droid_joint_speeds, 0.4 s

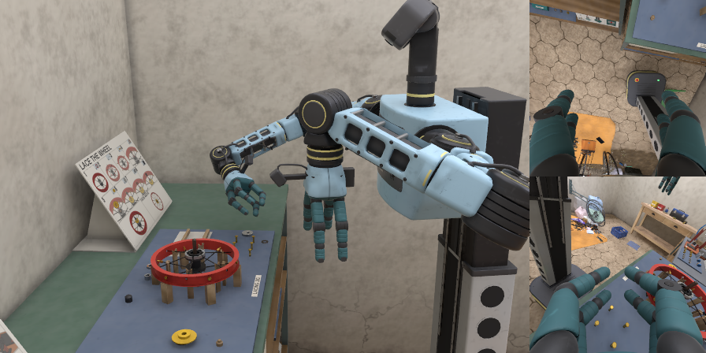R joints 72 61 -92 77 -27 88 138, 425 -220 148, -36 86 -37, 80 49 34, 18, tips 19 -17 131, 19 17 131, -19 17 131, -19 -17 131. L joints 103 88 -75 127 -72 111 -48, 332 340 293, 0 0 -100, 0 -100 0, 112, tips 19 66 131, 19 -66 131, -19 -66 131, -19 66 131. Torso joints 714. Base. Camera 496 1219 683, -7 -95 -30, -100 8 -2

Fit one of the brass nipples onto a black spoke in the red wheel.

[-0.52, 0.55, -0.06, 0.26, 0.78, -0.67, 0.22, 0.84, 0.000, 0.000, 0.000, 0.000, 0.000, 0.000, 0.000, 0.000, 0.000, 0.000, 0.000, 0.000, 0.00, -0.01, 0.00, -0.01, 0.00, 0.00, 0.00, 0.00, 0.000, 0.000, 0.000, 0.000, 0.000, 0.000, 0.000, 0.000, 0.000, 0.000, 0.000, 0.000, 0.000, 0.000, 0.000, 0.000]
